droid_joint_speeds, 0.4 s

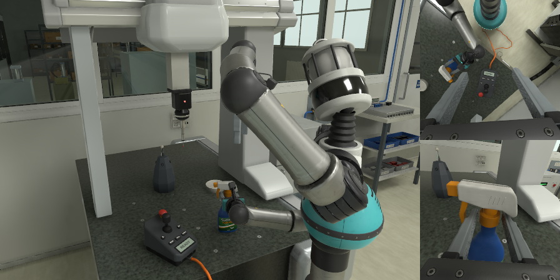R joints 0 5 -24 105 -74 -91 -103, 388 -287 1005, 43 -89 -18, -90 -43 0, 43. L joints 138 16 -92 93 -43 98 -100, 276 -26 1350, 0 0 -100, 0 100 0, 80. Torso joints 365. Camera 74 823 1626, 31 -89 -32, -94 -33 -1

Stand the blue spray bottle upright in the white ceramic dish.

[0.00, 0.00, 0.00, 0.00, 0.00, 0.00, 0.00, 0.50, 0.00, 0.00, 0.00, 0.00, 0.00, 0.00, 0.00, 0.00, 0.000]
